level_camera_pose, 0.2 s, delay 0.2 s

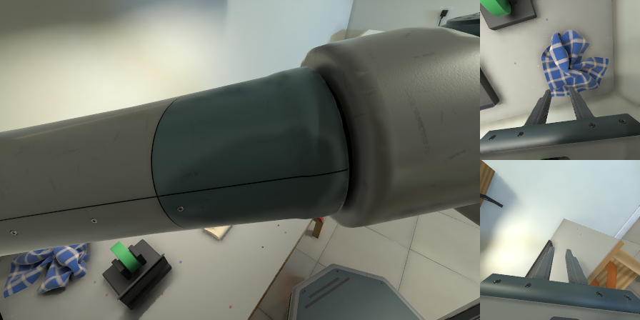R 412 475 671, -76 24 60, 43 88 20, 29. L -524 517 342, -11 99 7, -70 -3 -71, 46. Base. Camera 1378, -3 67 74, 100 5 0
R603619418424524560543588520029 L369629335489599507430497429046 B500500500

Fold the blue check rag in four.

L379625321486599510434499425052
